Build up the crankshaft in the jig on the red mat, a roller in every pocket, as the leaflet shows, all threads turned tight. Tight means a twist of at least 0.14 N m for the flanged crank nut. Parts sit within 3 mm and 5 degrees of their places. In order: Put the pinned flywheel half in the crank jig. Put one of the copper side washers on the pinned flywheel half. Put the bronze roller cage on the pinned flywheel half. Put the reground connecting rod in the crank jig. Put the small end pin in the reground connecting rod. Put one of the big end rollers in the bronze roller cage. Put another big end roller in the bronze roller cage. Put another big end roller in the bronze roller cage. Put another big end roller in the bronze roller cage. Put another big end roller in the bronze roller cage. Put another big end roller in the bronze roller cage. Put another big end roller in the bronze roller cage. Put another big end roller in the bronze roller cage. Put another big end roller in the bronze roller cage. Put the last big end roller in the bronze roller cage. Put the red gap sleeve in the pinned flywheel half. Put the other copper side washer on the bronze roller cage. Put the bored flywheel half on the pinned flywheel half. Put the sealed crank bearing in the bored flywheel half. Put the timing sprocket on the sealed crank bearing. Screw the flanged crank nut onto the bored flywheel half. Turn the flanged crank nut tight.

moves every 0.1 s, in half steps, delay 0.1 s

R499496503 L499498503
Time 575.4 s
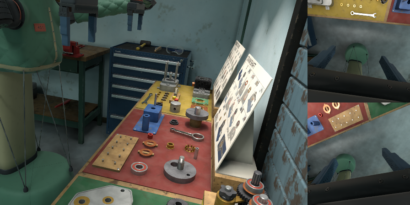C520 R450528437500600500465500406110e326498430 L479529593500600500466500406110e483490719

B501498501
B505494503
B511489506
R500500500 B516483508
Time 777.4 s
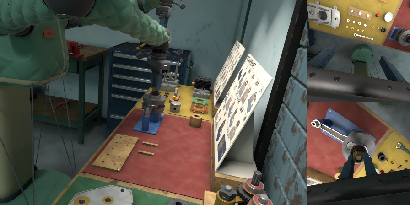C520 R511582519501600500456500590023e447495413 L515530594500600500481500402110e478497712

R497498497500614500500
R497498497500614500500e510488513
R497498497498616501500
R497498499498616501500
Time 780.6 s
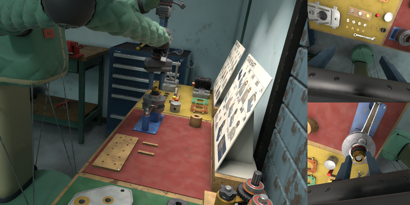C520 R511582519500600501412500452035e448500412 L515529594500600500481500402110e478497712

R497498497500386500500
R497496499500384500500e509514505
R497498499500384500500
R497498499500382500500e509514505
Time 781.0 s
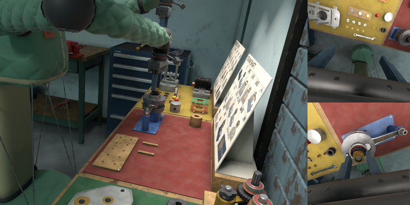C520 R511582519499600501475500403035e448503411 L515530594500600500481500402110e478497712

R497498499500386500500
R497496499500400500500
R497498499500422500482e509512507
R497498499500452500500
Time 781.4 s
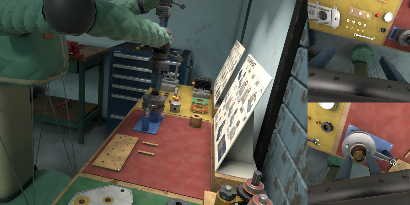C520 R511582519498600500548500412035e448505411 L515530594500600500481500402110e478497712

R497498499500480500500
hold
hold
hold
R497498499500528500493
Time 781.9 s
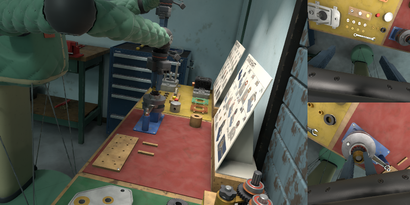C520 R511582519498600499560500420023e449505412 L515530594500600500481500402110e478497712

R497498499500556500504
R497498499500586500500e504498505
R497498499500602500500
R497498499500614500500e505494507
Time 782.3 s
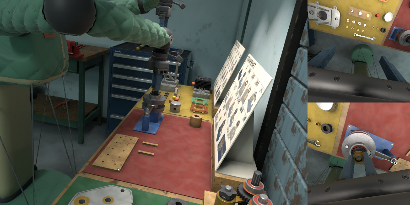C520 R511582519498600500520501402023e448504412 L515530594500600500481500402110e478497712

R497498499499616498500
R497498499499616498500
R497498499500616500500e504496505
R497498499500614500500
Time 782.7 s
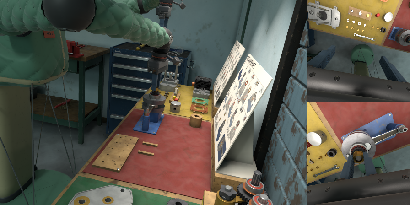C520 R511582519499600501442500419023e448502412 L515530594500600500481500402110e478497712

R497498499500616500500
R497498497500616500500e505496507
R497498497500616500500
R497498497499616498500
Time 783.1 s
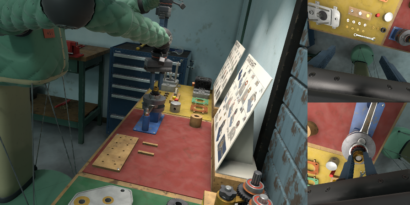C520 R511582519500600502401500488023e447499412 L515530594500600500481500402110e478497712

R497498497498616501500e508492510
R497498497500616500500
R497498497500614500500e510490513
R497498497498616501500
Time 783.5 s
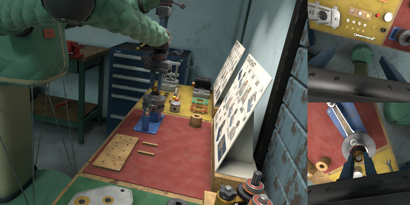C520 R511582519502600501423500564023e447497412 L515530594500600500481500402110e478497712

R497498497498616501500
R497498497500618500500e510492513
R497498497500614500500
R497498497498614501500
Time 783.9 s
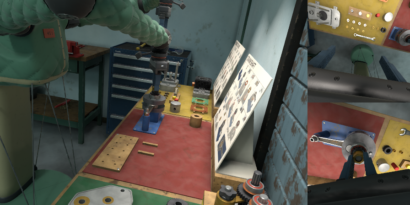C520 R511582519501600500496500600023e448494414 L515530594500600500481500402110e478497712

R497498497498614501500e512492514
R497498499500614500500
R497498499500616500500e511486515
R497498497498614501500
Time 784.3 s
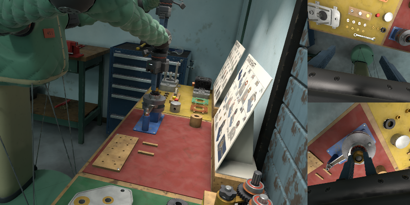C520 R511582519501600499570500571023e448491415 L515529594500600500481500402110e478497712

R497498497498598501500
R497498499500578500512
R497498499500546500500
hold
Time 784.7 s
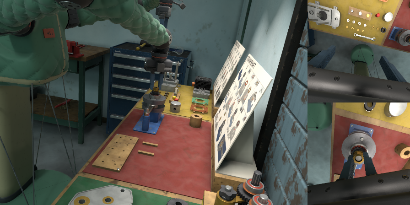C520 R511583519500600499599500515036e448489416 L515530594500600500481500402110e478497712

hold
R497496499500496500500
R497496499500476500500e507504506
R497496499500450500500
